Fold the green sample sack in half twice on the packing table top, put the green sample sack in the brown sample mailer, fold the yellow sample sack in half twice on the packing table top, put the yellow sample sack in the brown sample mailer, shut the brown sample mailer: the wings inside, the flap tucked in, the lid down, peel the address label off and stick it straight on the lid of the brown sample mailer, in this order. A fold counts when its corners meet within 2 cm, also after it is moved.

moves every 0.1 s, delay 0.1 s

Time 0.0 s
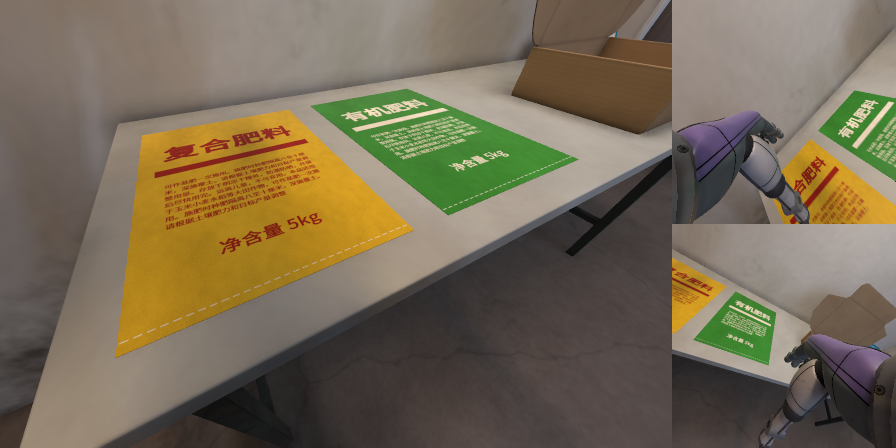C545 R599493287500600500481500598096t515488623i521606624m504606625r487607622e613492207 L476478331500600500519500402096t515512623i521394624m504394625r487393622e442483272 E489545

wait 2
Li501500500r500511501
Li502500500m501500500r500542494
Li502500500m502500500r502564467
Lr503551448
Lr502524455
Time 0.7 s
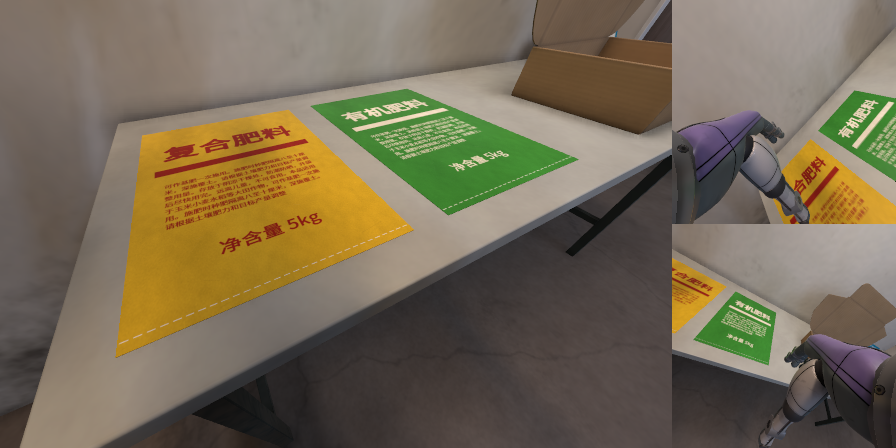C545 R599493287500600500481500598096t515488623i521606624m504606625r487607622e613492207 L476478331500600500519500402096t515512623i523395624m505394625r488437614e442483272 E489545

Lr501503476
Lr500500492
Lr500500496
Lr500500498
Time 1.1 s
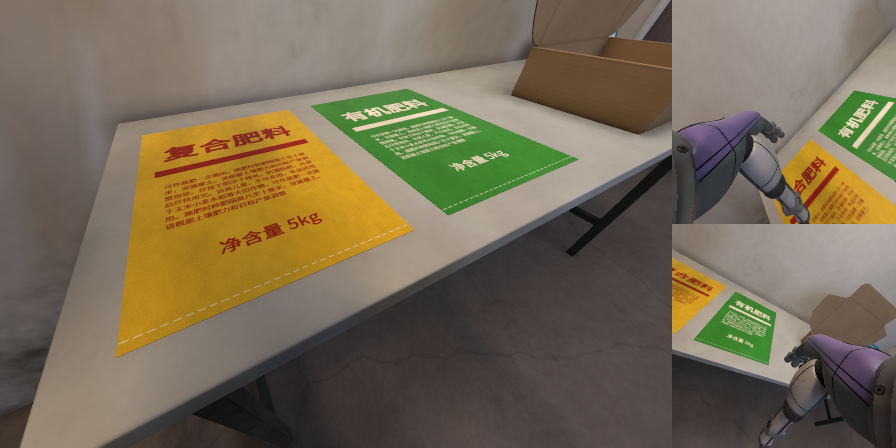C545 R599493287500600500481500598096t515488623i521606624m504606625r487607622e613492207 L476478331500600500519500402096t515512623i523394624m506394625r490460568e442483272 E489545

Ri501500500r500489501
Ri502500500m501500500r500458494
Rm502500500r502437467
Rm502500500r503449447
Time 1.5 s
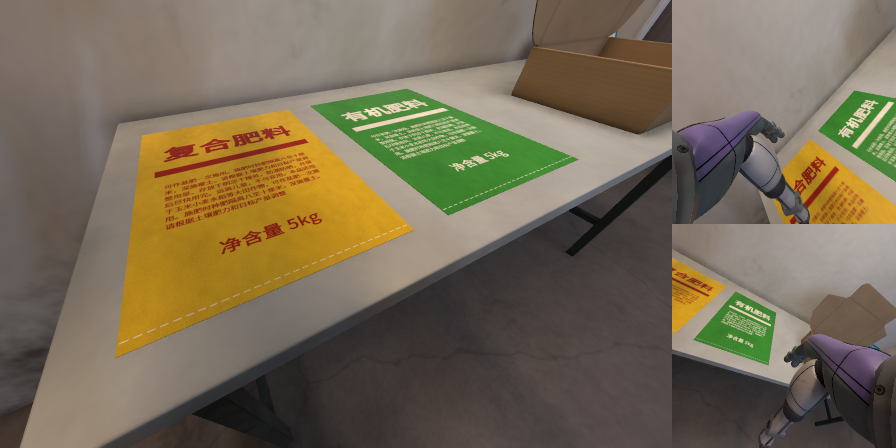C545 R599493287500600500481500598096t515488623i522605624m504606625r487578620e613492207 L476478331500600500519500402096t515512623i523394624m506394625r490460566e442483272 E489545

Ri501500500r502477457
Rr501496479
Rr500499493
Rr500500495
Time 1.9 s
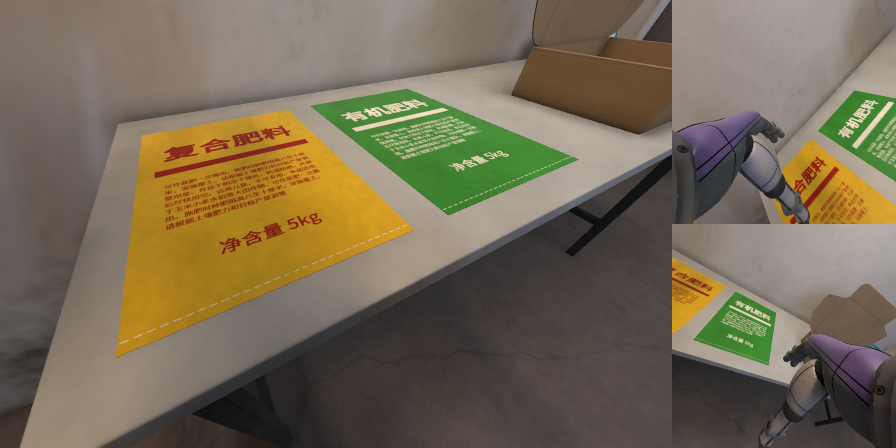C545 R599493287500600500481500598096t515488623i524605624m506606625r490540571e613492207 L476478331500600500519500402096t515512623i523394624m506394625r490460566e442483272 E489545

R500499500 L500499500
R500496499e503499502 L500496499e501496499
R500492499e506497504 L500491499e501492499
R500488499e508493504 L500487499e502488498
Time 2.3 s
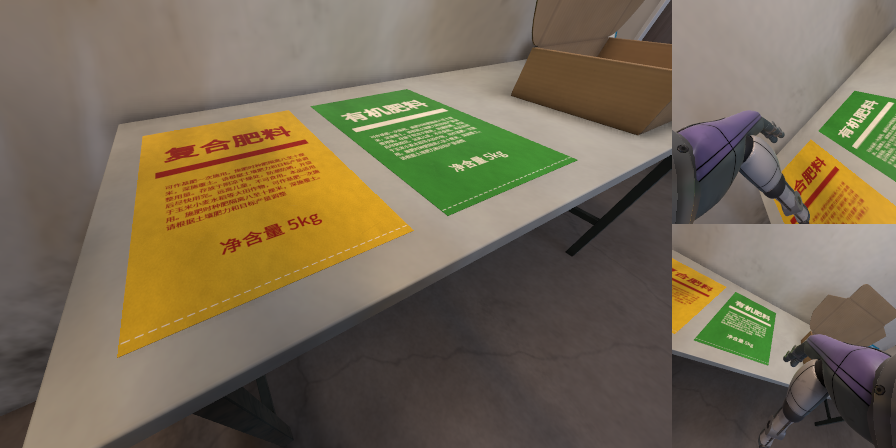C545 R598493287500600500481500598096t515488623i524605624m506606625r490540567e613492208 L476477331500600500519500402096t515512623i523394624m506394625r490460566e442484272 E489545

R500486499e507489503 L501485499e503486498
R500482499e506485502 L500482499e503483497
R501479500e506482502 L500478499e505480496
R500475500501500500500e505478502 L500475500501500500500e507477495
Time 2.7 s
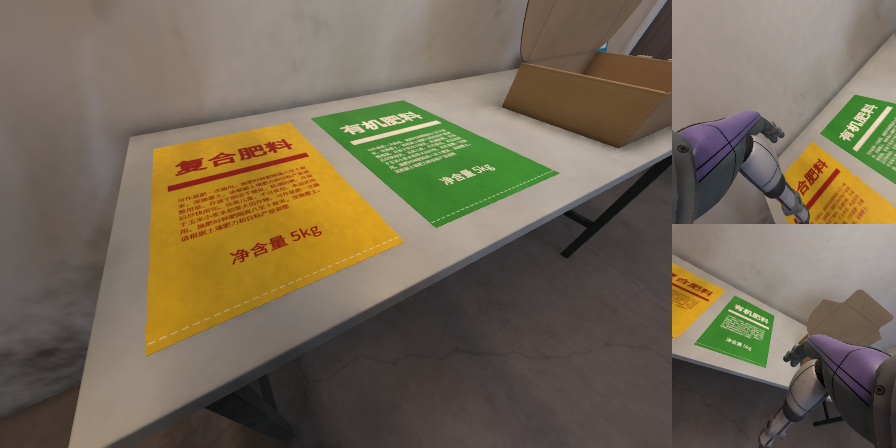C545 R598494289500600500481500598096t515488623i524605624m506606625r490540567e615496212 L475478333500600500519500402096t515512623i523394624m506394625r490460566e443485273 E489545

R500473500e503477503 L501473500e510476494
R500476500e503478502 L500476500e509478495
R500479500e504480501 L500479500e506480496
R500481500e504481500 L500481500e503481497
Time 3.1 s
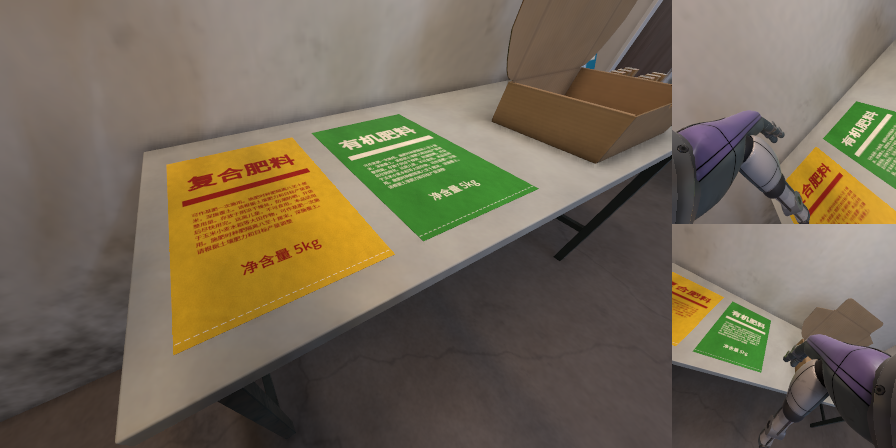C545 R598493292500600501481499598096t515488623i524605624m506606625r490540567e616496216 L475477336500600501519501402096t515512623i523394624m506394625r490460566e446485274 E489545

R500480500e503480500 L500480500e504479496
R500481500e503480500 L500481500e504480496
R500480500e502480501 L500480500e505480496
R500481500e502481501 L500481501e505480496
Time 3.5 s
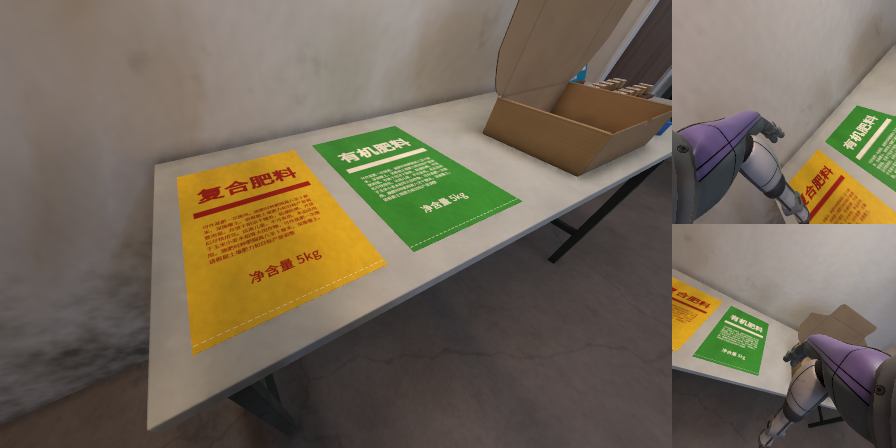C545 R597494295500600501481499598096t515488623i524605624m506606625r490540567e617497219 L474478339500600501519501402096t515512623i523394624m506394625r490460566e447486275 E489545

R500481500e502481500 L500481500e505481496
R500481500e502481500 L500481500e505481496
R500481501e502481501 L500481500e505480496
R500480501e501480501 L500480500e505480496
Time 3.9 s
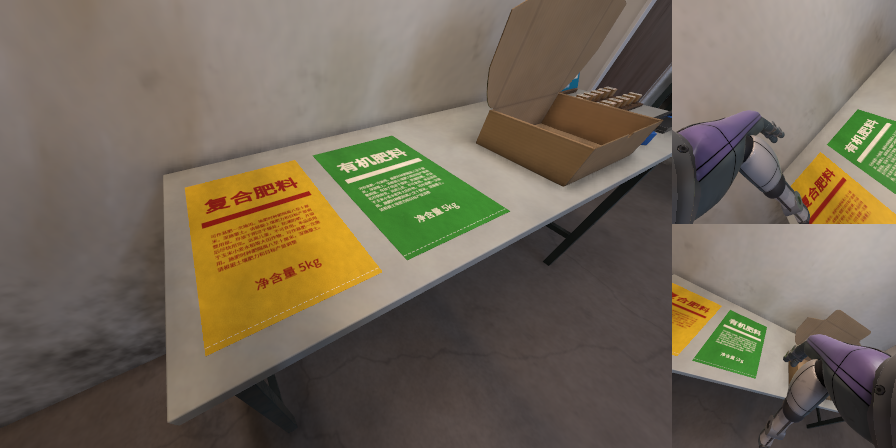C545 R597494297500600501481499598096t515488623i524605624m506606625r490540567e617497221 L474478341500600501519501402096t515512623i523394624m506394625r490460566e449486276 E489545

R500481500e501480500 L500480500e505480496
R500481500e501481500 L500481501e505480496
R500480500e501481501 L500480501e505479496
R500480500e501481501 L500480500e505479496
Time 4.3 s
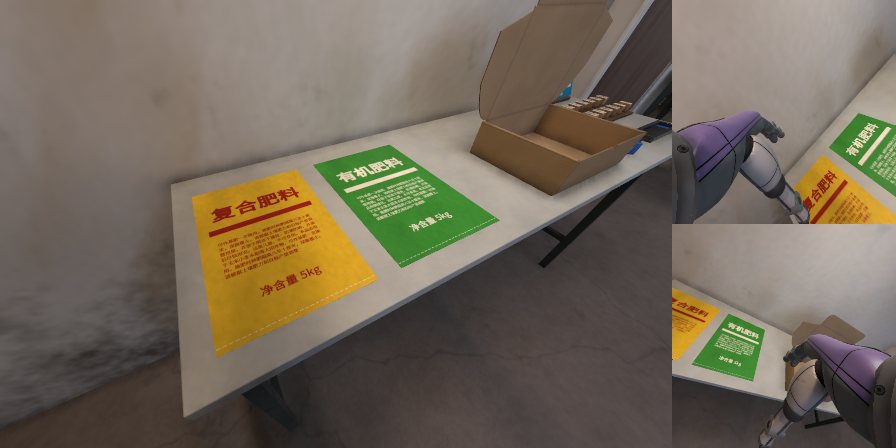C545 R596494299500600501481499598096t515488623i524605624m506606625r490540567e617497224 L473478343500600501519501402096t515512623i523394624m506394625r490460566e451486276 E489545

R500481500e501481500 L500480500e505480496
R500479500e500479500 L500479500e507478495
R500478500e500479501 L500479500e507477494
R500479500e500480501 L500479500e507477494
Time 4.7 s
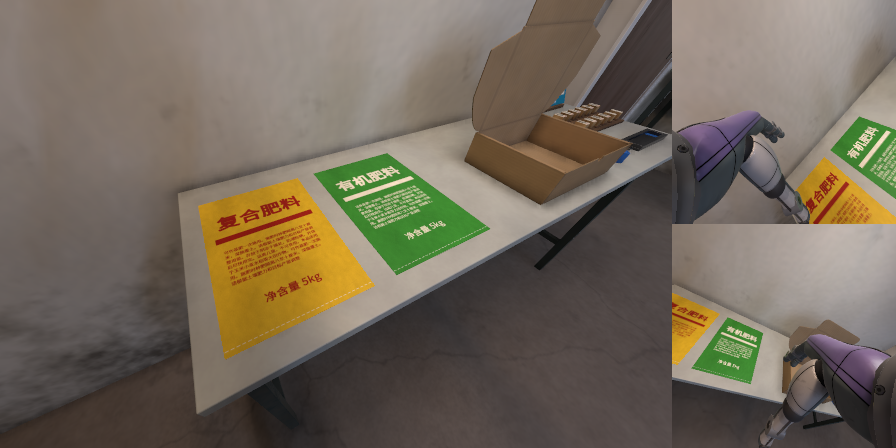C545 R596494301500600501481499598096t515488623i524605624m506606625r490540567e617497226 L473478345500600501519501402096t515512623i523394624m506394625r490460566e453485276 E489545

R500481500e501481500 L500480500e507479495
R500479500e501479500 L501478500e509476494
R500478500e501479500 L500477500e509475493
R500478500e501478500 L500477500e508474493
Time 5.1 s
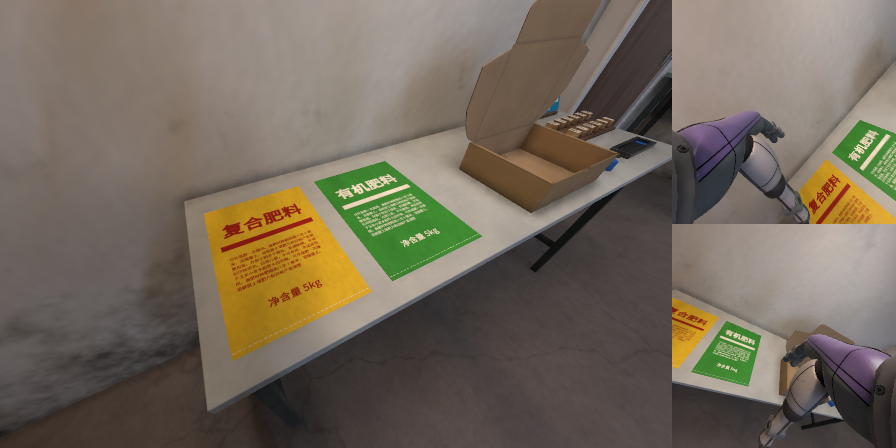C545 R595494303500600501481499598096t515488623i524605624m506606625r490540567e617497228 L473477347500600501519501402096t515512623i523394624m506394625r490460566e456484275 E489545

R500477500e501477500 L500477500e512472490
R500477500e501478499 L500477500e511472490
R500477499e501477499 L501476500e514470487
R500476500e501476499 L500474499e513470487
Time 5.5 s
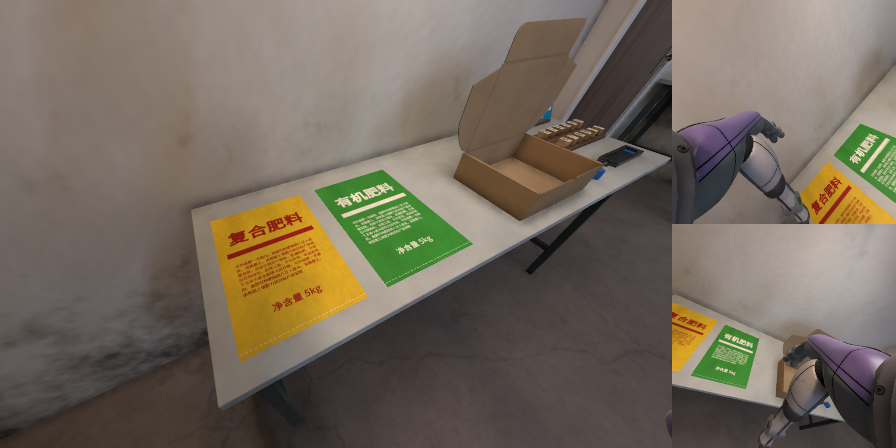C545 R595494305500600501481499598096t515488623i524605624m506606625r490540567e617498230 L472478349500600501519501402096t515512623i523394624m506394625r490460566e461482274 E489545

R500477500e501476498 L501471496501500501500e508471488
R500476500e501476498 L502461490503500501500e504470487
R500477500e502476498 L503452484505500501500e503467484
R500479500e503476497 L504450480505500501500e501466484
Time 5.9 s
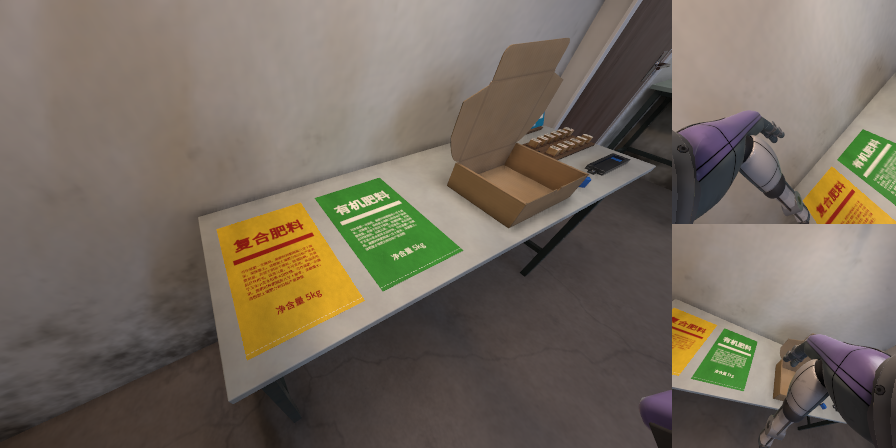C545 R594495309500600501481499598096t515488623i524605624m506606625r490540567e617498233 L472475350499600505519505402096t515512623i523394624m506394625r490460566e464481272 E489545

R500484500e504479496 L504458481504500501500e492474492
R500488501e503483497 L503466484504500501500e492480493
R499493502e502489500 L501476489503500500500e498485492
R499496502499500500500e501494502 L501485492502500500500e501490493
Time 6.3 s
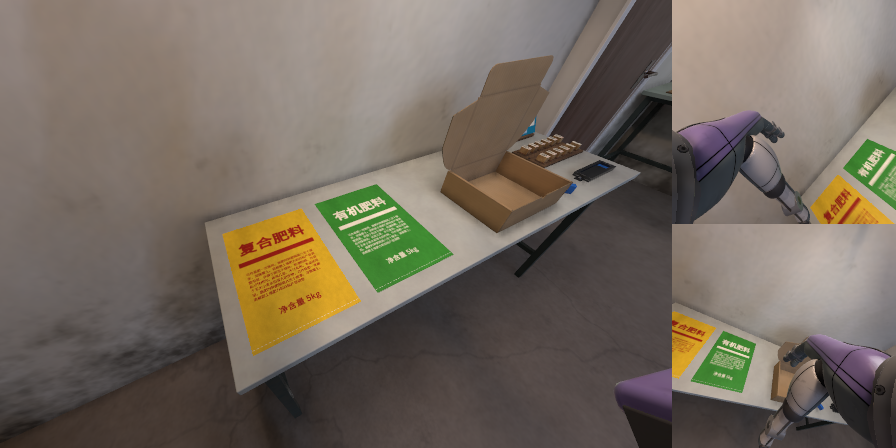C545 R593499314500600500481500598096t515488623i524605624m506606625r490540567e617499237 L472468348498599511519511402096t515512623i523394624m506394625r490460566e461478272 E489545

R500497501 Le501494497
hold
R500499500
hold
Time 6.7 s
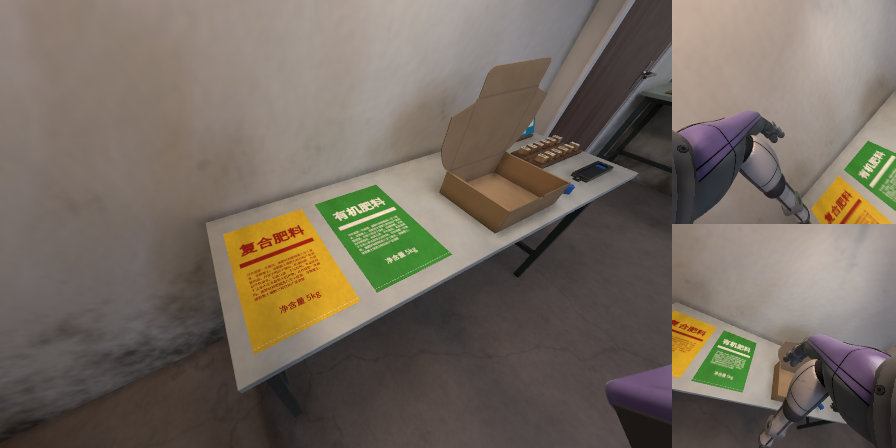C545 R593499316500600500481500598096t515488623i524605624m506606625r490540567e617498239 L473466347498599512519512403096t515512623i523394624m506394625r490460566e461477271 E489545

hold
hold
R502502502
R505510507500502501500
R509521514499504501500
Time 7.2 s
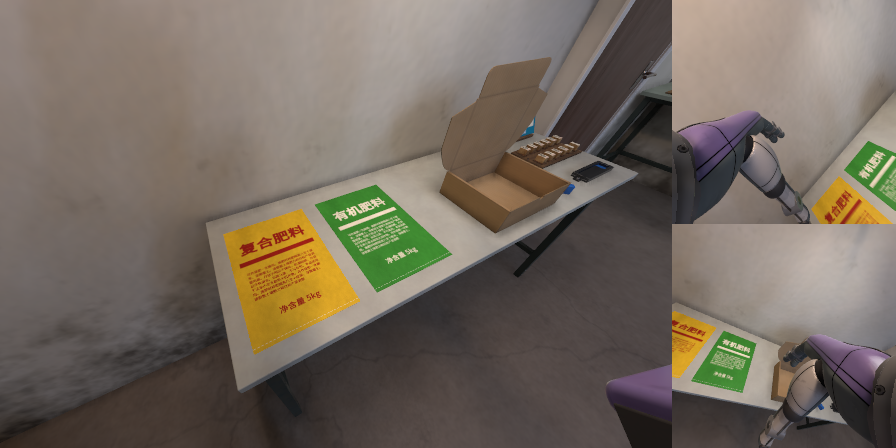C545 R593500316500600500481500598096t515488623i524605624m506606625r490540567e617498239 L473466347498599512519513403096t515512623i523394624m506394625r490460566e461477272 E489545

R511531521499506501500
R511543527499506501500e511529517
R509553532500506501500e512538521
R503561536500506501500e510542524 L500499500
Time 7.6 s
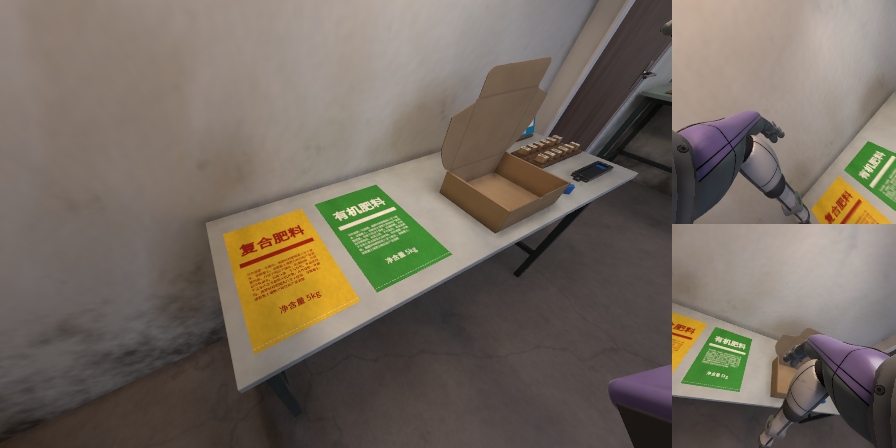C545 R597513324498600498488501599096t515488623i524605624m506606625r490540567e620507244 L473466347498599513518513403096t515512623i523394624m506394625r490460566e460477272 E489545

R493568539500505501500e506545528
R481571540502502501500e502549529
R468573539504500501500e497553531
R454569537505498501500e492555532
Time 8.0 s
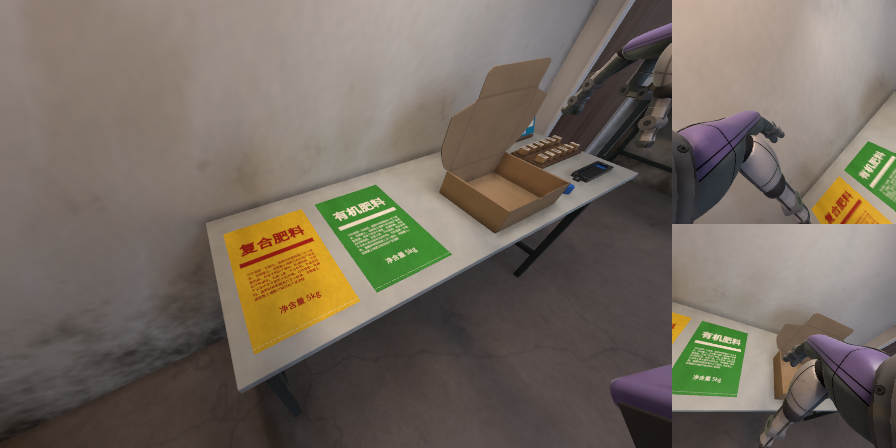C545 R595541340496600499495501600096t515488623i524605624m506606625r490540567e623526255 L472466347498599512519513403096t515512623i523394624m506394625r490460566e461477271 E489545

R442563534507496501500e485553535 L500499499
R433552530509494500500e479549535
R427543525511492500500e474546534
R423528521513492500500e470539534
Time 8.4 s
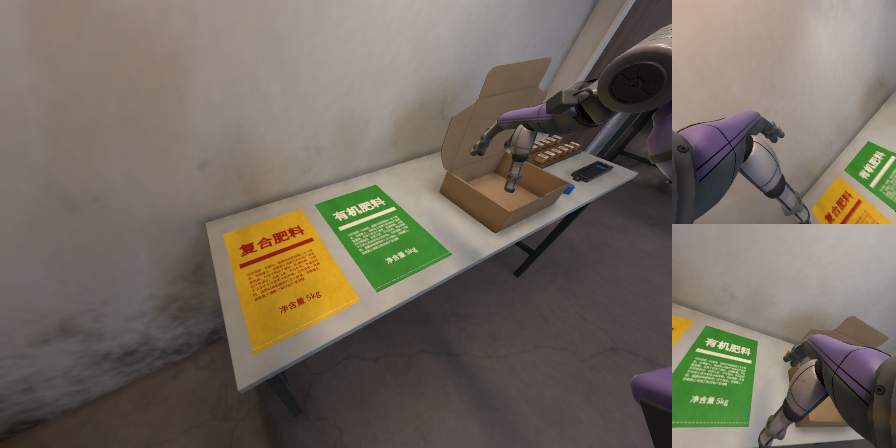C545 R572568355495600507490492599096t515488623i524605624m506606625r490540567e617548269 L473466347498599512519513403096t515512623i523394624m506394625r490460566e461477271 E489545

R421517515513491500500e467532533
R424507508513491501500e467526529
R428500503513491502500e469521525
R436496499513491502500e472516521
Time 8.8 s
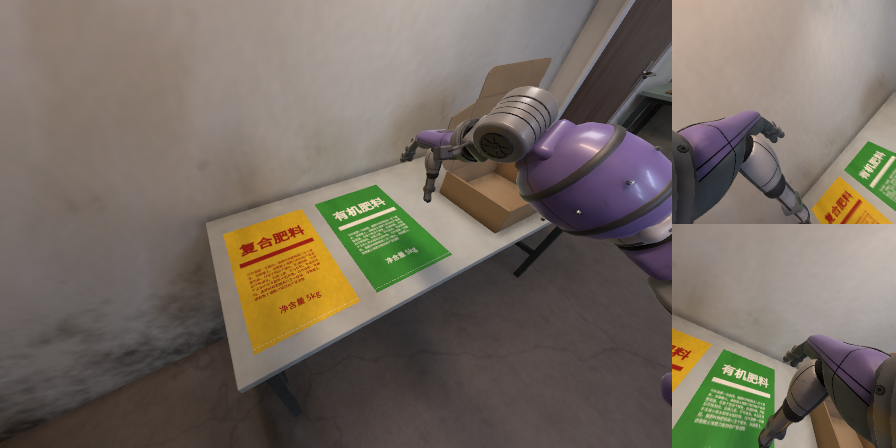C545 R539576362493597524478475594096t515488623i524605624m506606625r490540567e604563283 L473466347498599513519513403096t515512623i523394624m506394625r490460566e460477271 E489545

R450493497511493502500e477511515
R462493496508495502500e482507511
R477496497504497502500
R490499498502498501500
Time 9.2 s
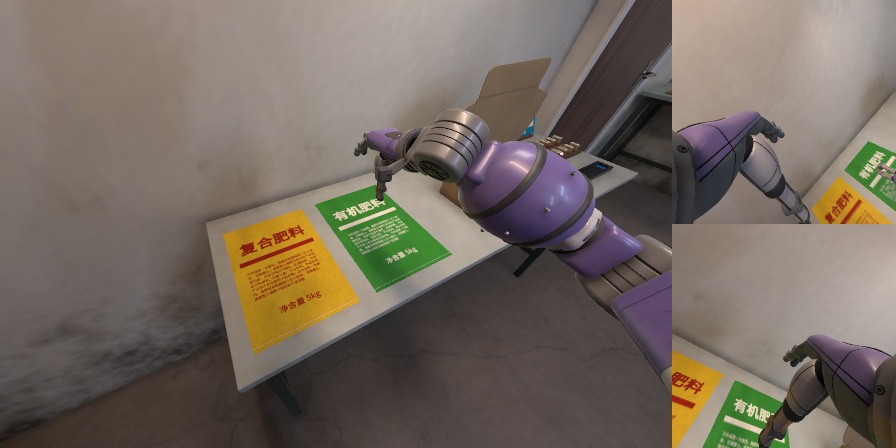C545 R516574362487591538469459586096t515488623i524605624m506606625r490540567e593568291 L473466347498599513518513403096t515512623i523394624m506394625r490460566e460477272 E489545

hold
hold
hold
hold
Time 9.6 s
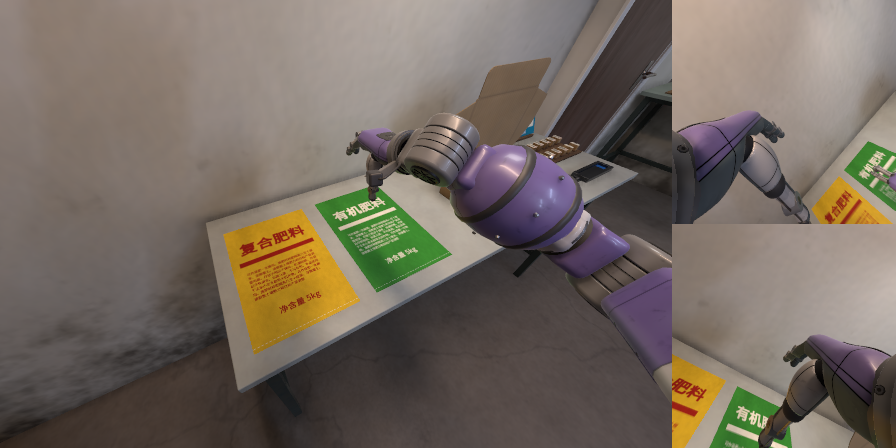C545 R513574362485591540468458585096t515488623i524605624m506606625r490540567e592569291 L473466347498599513519513403096t515512623i523394624m506394625r490460566e460478272 E489545

E510501
R500499500 E529504
E545506
E543505
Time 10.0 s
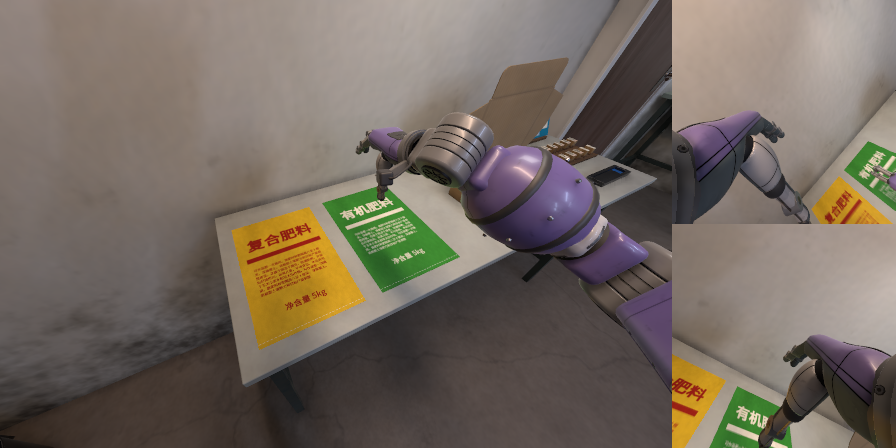C545 R521573361488591540473458587096t515488623i524605624m506606625r490540567e595569286 L480466349498599513513513402096t515512623i523394624m506394625r490460566e463477274 E493545

hold
hold
hold
hold
